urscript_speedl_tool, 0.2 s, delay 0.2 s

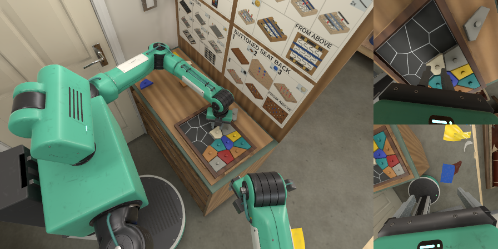R 155 668 110, 0 100 0, 44 0 -90, 110. L 128 880 513, 0 100 1, 99 1 -17, 27. Base. Camera 965, -2 86 51, 100 2 0

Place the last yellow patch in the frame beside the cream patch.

speedl(in_tool([0.000, -0.004, -0.001, 0.00, 0.00, 0.00]), a=5) # right
rq_move(0) # right
speedl(in_tool([0.229, -0.141, -0.002, 0.00, 0.00, 0.00]), a=5) # left
rq_move(193) # left
set_base([0.000, 0.000, 0.00])
